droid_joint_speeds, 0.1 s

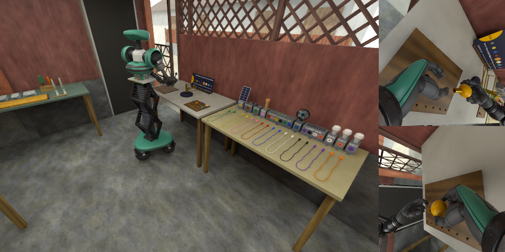R joints 22 16 -42 74 72 -35 64, 488 73 917, -7 99 -16, 76 -5 -65, 28, tips 15 17 124, 15 75 125, 6 45 63, -10 42 56, -22 42 51. L joints 23 15 7 57 64 -80 32, 507 195 909, -17 -96 -21, -69 -4 72, 30, tips 15 -24 125, 24 -69 125, 6 -70 125, -9 -40 66, -22 -39 59. Torso joints 412. Base. Camera -1255 -1616 1659, 68 51 -53, 60 -80 -1

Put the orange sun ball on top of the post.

[0.16, 0.13, -0.01, 0.05, 0.30, -0.27, -0.77, 0.87, 0.000, 0.000, 0.000, 0.000, 0.000, 0.000, 0.000, 0.000, 0.000, 0.000, 0.000, 0.000, 0.000, 0.000, 0.000, -0.04, 0.07, -0.14, 0.29, -0.20, 0.04, 0.00, 0.68, 0.000, 0.000, 0.000, 0.000, 0.000, 0.000, 0.000, 0.000, 0.000, 0.000, 0.000, 0.000, 0.000, 0.000, 0.000, 0.000, 0.000, 0.000, 0.00]
